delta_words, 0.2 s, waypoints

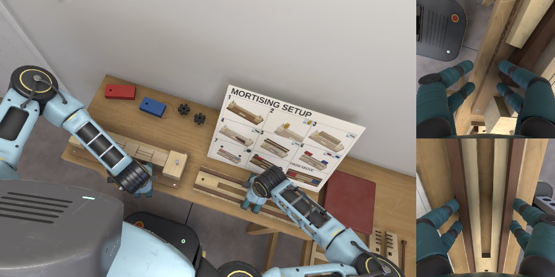R 225 930 158, -1 100 1, -32 0 -95, 69, tips 19 -42 131, 19 43 131, -19 43 131, -19 -43 131. L -136 915 200, -1 98 17, -5 -17 98, 34, tips 19 25 131, 19 -25 131, -19 -24 131, -19 25 131. Base. Camera 1757, 8 93 36, 100 -8 0

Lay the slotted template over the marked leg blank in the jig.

R right 0 tipaway 0 close 15t500527496i500459490m500459490r500540490 L left 10 up 1 away 3 tipaway 0 open 3t500501500i500497500m500498500r500501500 B500500500
